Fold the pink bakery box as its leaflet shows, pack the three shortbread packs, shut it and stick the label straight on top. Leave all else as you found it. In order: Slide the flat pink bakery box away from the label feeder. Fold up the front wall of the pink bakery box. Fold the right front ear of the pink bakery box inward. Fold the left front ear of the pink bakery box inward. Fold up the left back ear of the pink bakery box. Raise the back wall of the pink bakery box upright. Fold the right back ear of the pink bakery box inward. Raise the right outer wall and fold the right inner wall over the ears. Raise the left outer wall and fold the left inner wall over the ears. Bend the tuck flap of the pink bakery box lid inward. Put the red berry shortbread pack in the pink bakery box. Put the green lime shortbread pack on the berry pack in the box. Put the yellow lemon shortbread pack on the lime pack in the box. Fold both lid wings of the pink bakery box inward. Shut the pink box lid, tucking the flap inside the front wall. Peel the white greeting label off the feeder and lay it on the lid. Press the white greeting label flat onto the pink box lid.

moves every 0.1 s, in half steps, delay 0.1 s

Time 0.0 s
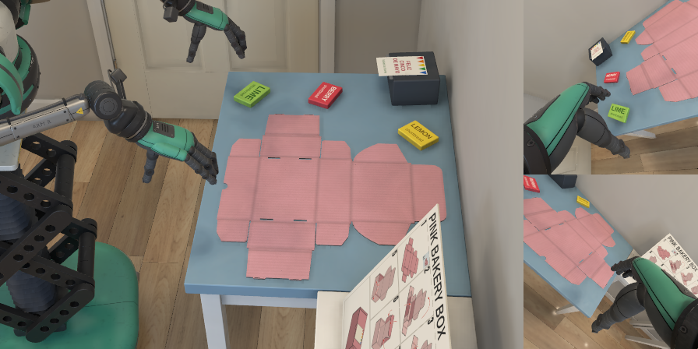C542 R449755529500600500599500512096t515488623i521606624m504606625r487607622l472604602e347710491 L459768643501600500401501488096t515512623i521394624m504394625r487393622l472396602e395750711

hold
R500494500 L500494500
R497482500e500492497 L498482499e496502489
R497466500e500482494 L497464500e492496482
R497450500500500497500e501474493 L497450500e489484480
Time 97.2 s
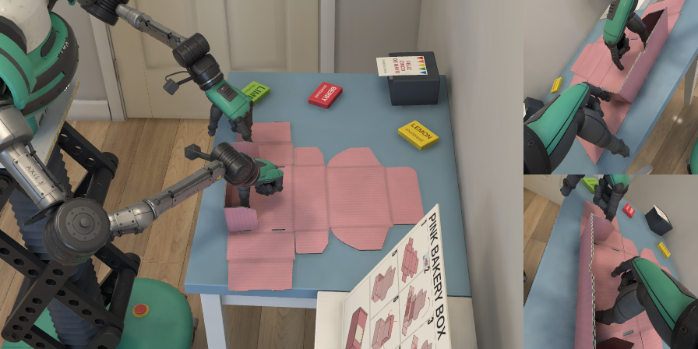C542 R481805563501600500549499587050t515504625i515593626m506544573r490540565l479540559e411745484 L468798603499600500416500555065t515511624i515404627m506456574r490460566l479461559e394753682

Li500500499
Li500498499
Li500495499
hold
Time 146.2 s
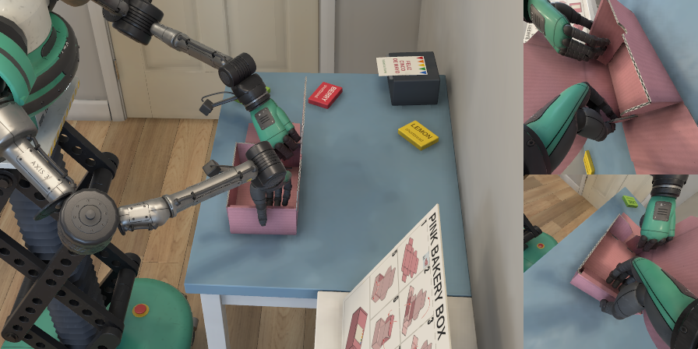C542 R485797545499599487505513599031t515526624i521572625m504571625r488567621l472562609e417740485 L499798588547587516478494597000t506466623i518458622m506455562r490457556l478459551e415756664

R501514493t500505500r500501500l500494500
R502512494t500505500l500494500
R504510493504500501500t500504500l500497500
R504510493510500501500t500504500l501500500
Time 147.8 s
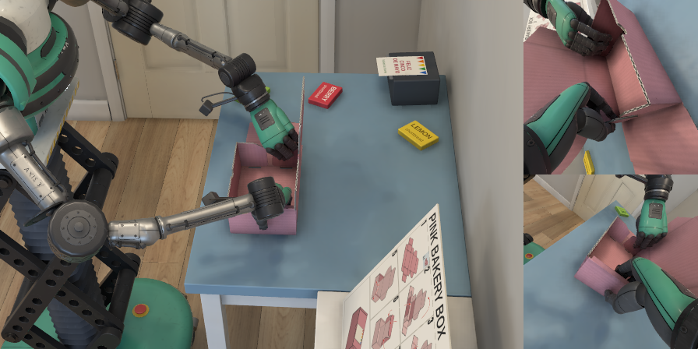C542 R485802541500600508505492600004t516544621i521562624m505563624r488563620l472564609e411744484 L499799588547587516478494597000t506466623i518458622m506455562r490457556l478459551e415755664

Rt503522489
R499504507503502500500r500497499
R496506507506506500500
R493506508506506500500l500501500
R493506508504504501500
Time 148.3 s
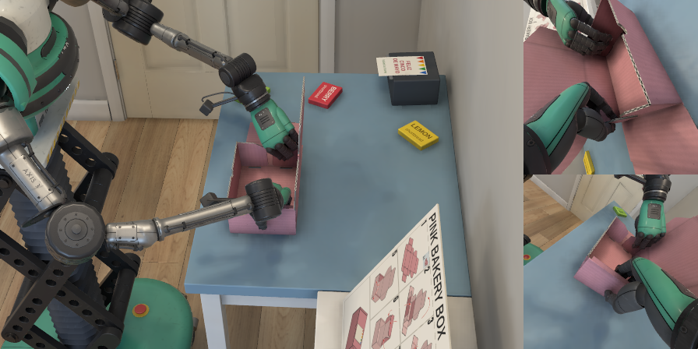C542 R485802542500599510508490599004t515544621i521562624m505562624r487563620l472564609e410745482 L499799588547587516478494597000t506466623i518458622m506455562r490457556l478459551e415755664

R496508507500502500500r501496499
R499512507497502500500l500499500
R499516507494502500500
R500518506493500502500t504521490
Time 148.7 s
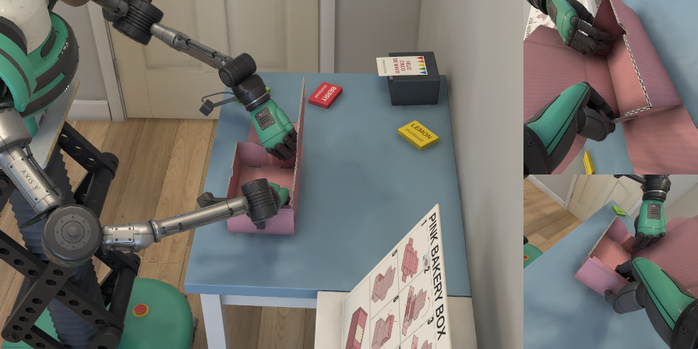C542 R484802542501600509509491599004t515544621i521562624m505562624r488563621l472564609e409745482 L499799588547587516478494597000t506466623i518457622m506455562r490457556l478459551e415755664

hold
R499518504t504524487m500495498r500498500 L500518500
hold
hold
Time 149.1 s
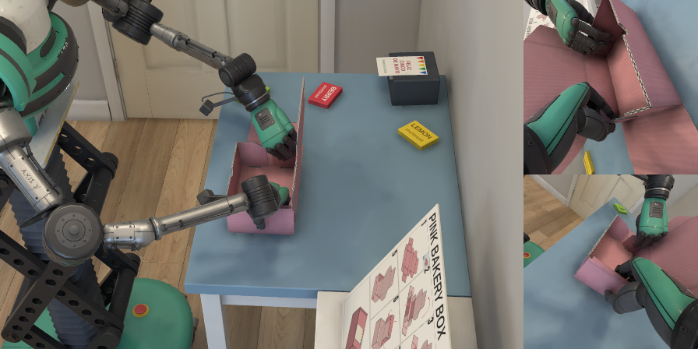C542 R484802542501600507509493599004t515544620i521562624m504563624r488563621l473564609e410745482 L499799588547587516478494597000t506466623i518457622m506455562r490457556l478459551e415755664

hold
Rt502513494i500494498m500497499r500498500
R499514504t500499500i500499500m500499500r500499500
R499512504i500501500m500501500r500501500l500501500
R499506504t500499500i500502500m500502500r500502500l500502500
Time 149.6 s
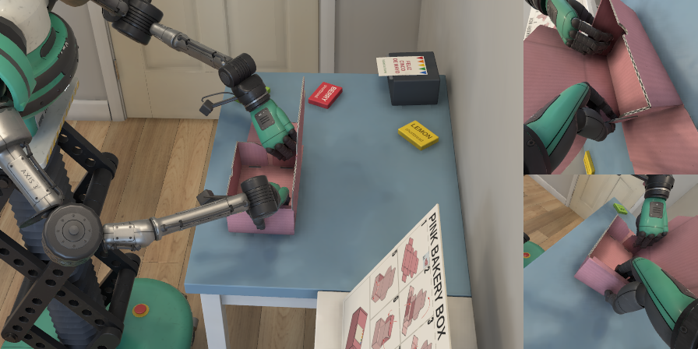C542 R484802542501600507509493599006t515542621i521563624m504563624r488563621l472564609e409745482 L499799588547587516478494597000t506466623i518457622m506455562r490457556l478459551e415756664

R500486503499500502500t500499500i500502500m500503500r500503500l500503500e504488493
R499462504496500502500
R499422504493500502500t501501499m500499500
R495398506490500502500t501502499i500498500
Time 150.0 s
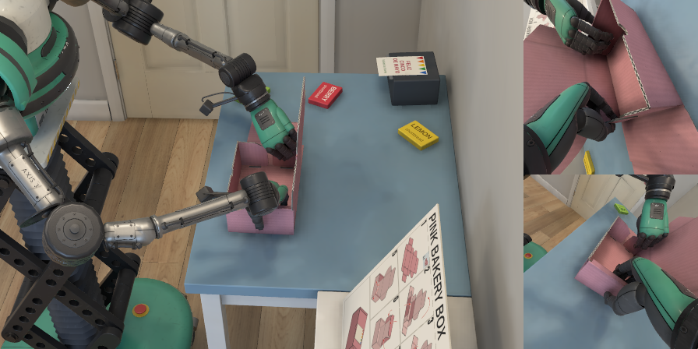C542 R483798543500600505509495600012t515539622i521565624m504566624r488566621l473567609e410742480 L499799588547587516478494597000t506466623i518457622m506455562r490457556l478459551e415755664

R497422503493500502500i500497500
R500468503t501503499i500497500
Rt500493502i500500501m500501501r500501500l500502500 Lt512469487i504519488
Rt499489503i500503501m500502501
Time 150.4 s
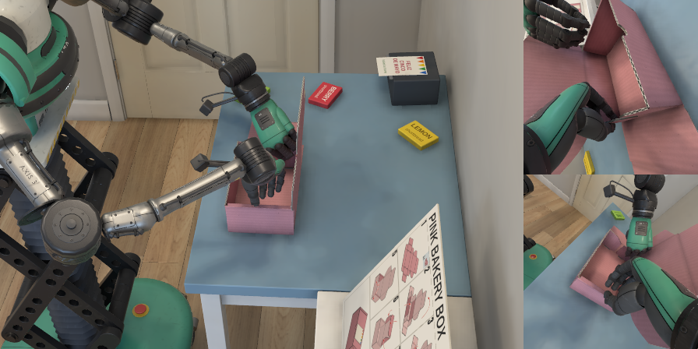C542 R482785543499600501509499600007t516541621i521562624m504564624r488566621l473567609e412739478 L499799588547587516478494597000t506466623i518457622m506455562r490457556l478459551e415755664

Rt499488503i500504501m500502501
Rt500492502
R501500498
Rm500501500
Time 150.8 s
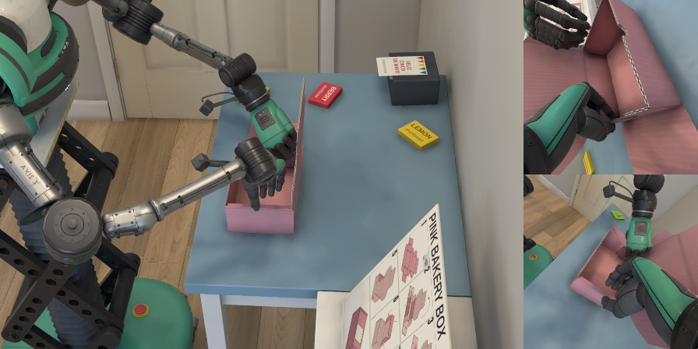C542 R482786543499600501508499600022t515529624i521566625m504566625r488567621l473569609e412739478 L499799588547587516478494597000t506466623i518458622m506455562r490457556l478459551e415755664

Rt500499500
R501502498t500499500
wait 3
R502500501500502500500t500504500i500496500m500496500r500496500l500495500
hold
R503500503498504499500t500504500i500496500m500496500r500496500
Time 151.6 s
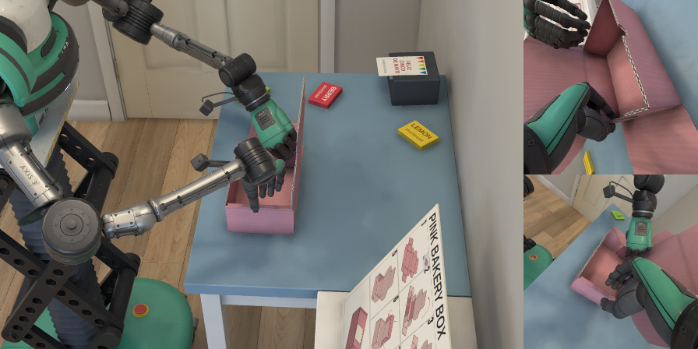C542 R482785543499600501509499600021t515529624i521564625m504565625r488565621l473566609e411739478 L499799588547587516478494597000t506466623i518458622m506455562r490457556l478459551e415755664

Rt500504500i500496500m500496500r500496500l500496500
R503502503i500496500m500496500r500496500l500496500
R503506500501502498500t500503500i500496500m500496500r500496500l500496500
R503512500t500504500i500496500m500496500r500496500l500496500
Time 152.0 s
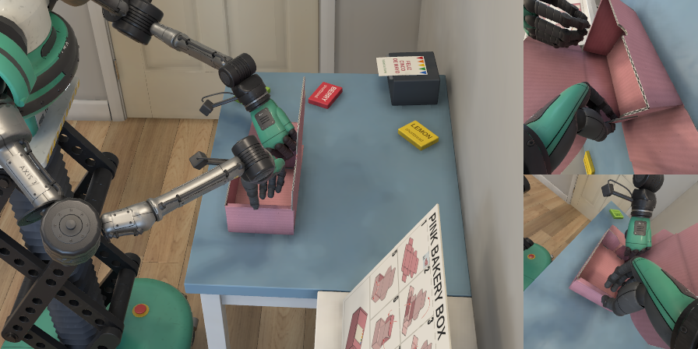C542 R482785544500600500511500599011t515533624i521559625m504560625r488560621l473561609e411739478 L499799588547587516478494597000t506466623i518458622m506455562r490457556l478459551e415755664

R501516498500500500500i500496500m500496500r500496500l500496500
R503516500t500504500i500495500m500496500r500496500l500496500
R503516500t500504500i500495500m500496500r500495500l500496500
R503516500t500504500i500495500m500496500r500495500l500496500
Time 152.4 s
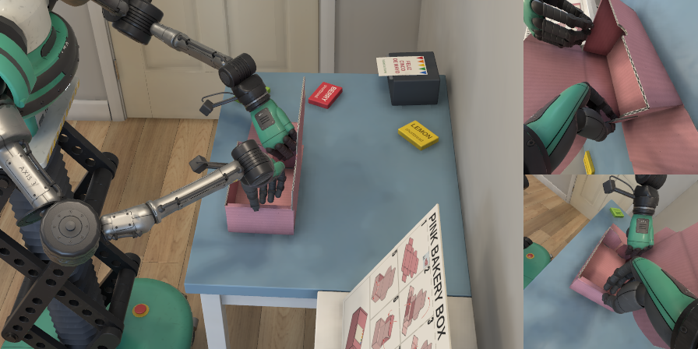C542 R482788544500600500511500599002t515538624i521554625m504555625r488555621l473556609e411740478 L499799588547587516478494597000t506466623i518457622m506455562r490457556l478459551e415755664

R501516498t500501500i500499500m500501500
Rt500507497i500496498m500500499r500496500l500496500
R501516496i500497498
Rr500499499
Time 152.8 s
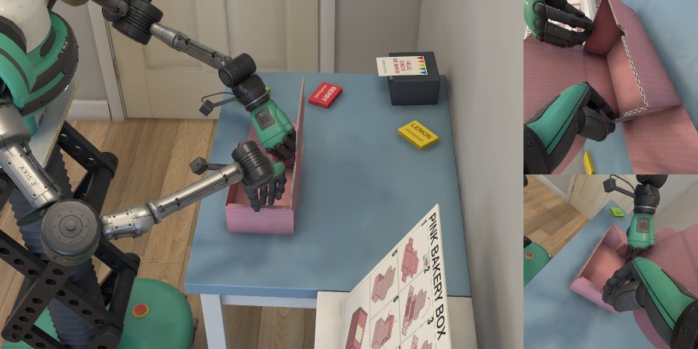C542 R483788544501600501511499599000t515538624i521553625m504554624r488551622l473552609e411740479 L499799588547587516478494597000t506466623i518457622m506455562r490457556l478459551e415755664

Rm500500501r500498499
hold
Rt500503499i500498499r500499500
R501512496t500499500i500499500m500500499
R501510496i500501500m500501499r500501500l500501500
R501506496t500499500i500502500m500502500r500502500l500502500
Rt500498500i500503500m500503500r500503500l500503500
R501504496t500497500i500503500m500504500r500504500l500504500
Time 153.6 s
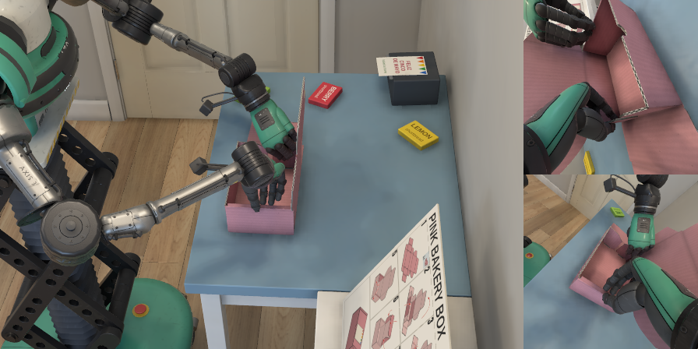C542 R482789544501600500511500599003t515537624i521555625m504555624r487552622l473552609e410740478 L499799588547587516478494597000t506466623i518457622m506455562r490457556l478459551e415755664

R503506497500496500500t500490500i500511500m500509500r500515501l500510500
R507508495502492501500t500489501i500512500m500508501r501510499l499513500
R508524497502488501500t500495501m500506501r500509499
R508548494499488502500i500502500r500502499l500507500
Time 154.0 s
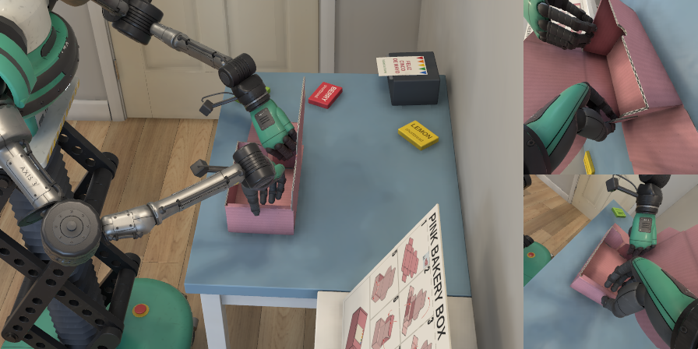C542 R483790543500600501507499600023t515527624i521566625m504564625r488564622l472563609e411740480 L499799588547587516478494597000t506466623i518457622m506455562r490457556l478459551e415755664

R505552497499492502500
R503532497i500498500
hold
hold
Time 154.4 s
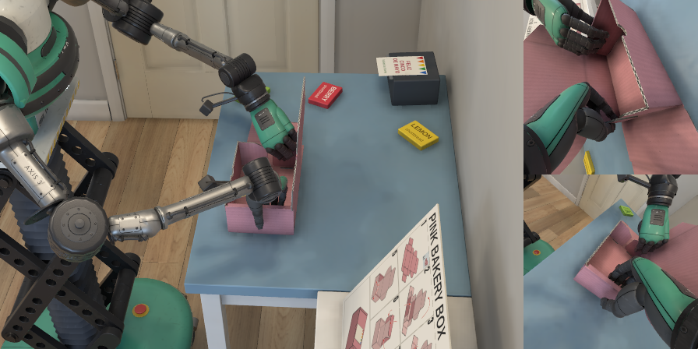C542 R483798543499600500503500600023t515528625i521566625m504565625r487566621l473568609e412742482 L499799588547587516478494597000t506466623i518457622m506455562r490457556l478459551e415755664

hold
R504498501t500504499i500498500m500498500r500498500l500498500
Rt500506499i500496500m500496500r500496500l500496500
R504498501t500506500i500496500m500496500r500496500l500496500
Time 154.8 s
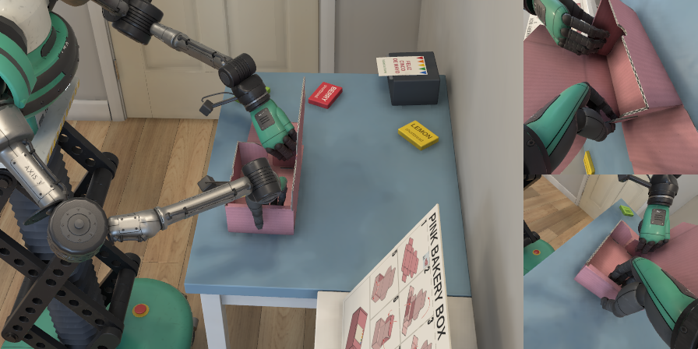C542 R483797543500600500503500600018t515531624i521564625m504563625r487564621l473566609e412742482 L499799588547587516478494597000t506466623i518457622m506455562r490457556l478459551e415755664

R504498501501500498500i500496500m500496500r500496500l500496500
Rt500503500i500495500m500496500r500496500l500496500
R503498500t500505500m500496500r500496500l500496500
Ri500495500m500496500r500496500l500496500
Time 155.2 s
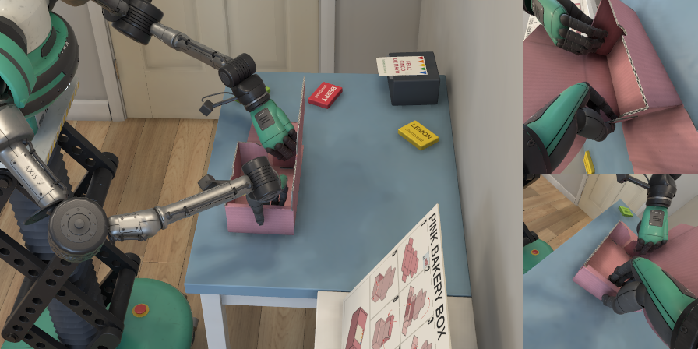C542 R484797543500600501503499600009t515535625i521559626m504558625r487559621l473561609e412742482 L499799588547587516478494597000t506466623i518457622m506455562r490457556l478459551e415755664

R503500500t500499500i499500500m500495500r500496500l500496500
Rt500508497i500496498m500499499r500495500l500495500
Rt502522491i499489495m500496497 Lt513469488i504520488
Rt504535483i499483493m500493496r501496498
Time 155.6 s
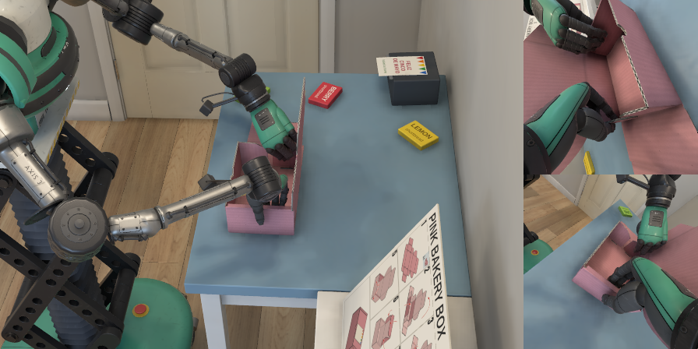C542 R484797543500600501503499600006t515536624i521557625m504557625r487555622l473555609e412742482 L499799588547587516478494597000t506466623i518457622m506455562r490457556l478459551e415755664

Rt505536481i499482492m500491496r501495498
hold
R502502501i499481492
R503508500t504534482
R503514500
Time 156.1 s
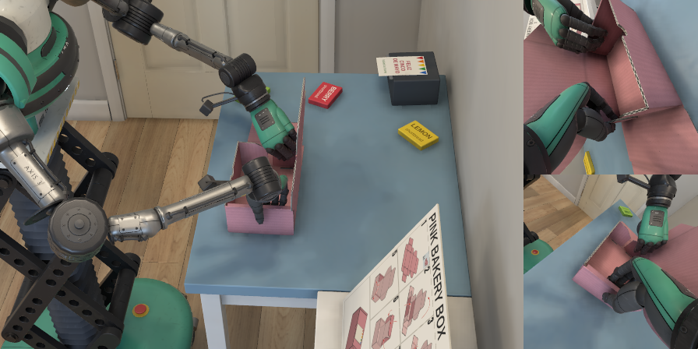C542 R484797543500600501503499600004t516538624i522557625m503556625r488555622l473555609e412742482 L499799588547587516478494597000t506466623i518458622m506455562r490457556l478459551e415755664

R503518500
R503520500
R503520500499500502500
hold
